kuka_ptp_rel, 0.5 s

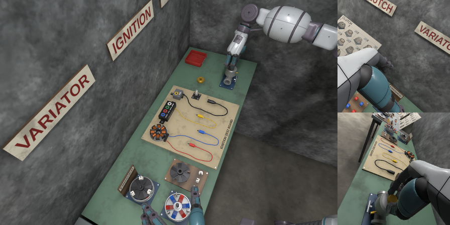R joints -9 70 27 72 108 -87 -89, 423 -780 132, 3 0 -100, 49 87 2, 18, tips 23 37 153, 34 76 155, 9 76 154. L joints 26 17 -25 138 5 -76 91, 597 5 315, 47 -75 -47, -86 -52 -3, 119, tips 21 13 152, 30 -130 154, 6 -130 154. Torso joints 553. Base. Camera 537 133 921, 17 -56 -81, -98 -20 -7

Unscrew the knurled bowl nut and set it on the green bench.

R: PTP_REL {A1 -8.28, A2 -5.91, A3 12.69, A4 7.94, A5 -6.92, A6 9.29, A7 19.72}
R: GRIP(22.5)
R: SET_thumb({thumb_x -0.5, thumb_y -14.3, thumb_z 3.4})
R: SET_index({index_x 1.5, index_y 8.1, index_z 2.0})
R: SET_middle({middle_x 0.1, middle_y 8.2, middle_z 2.0})
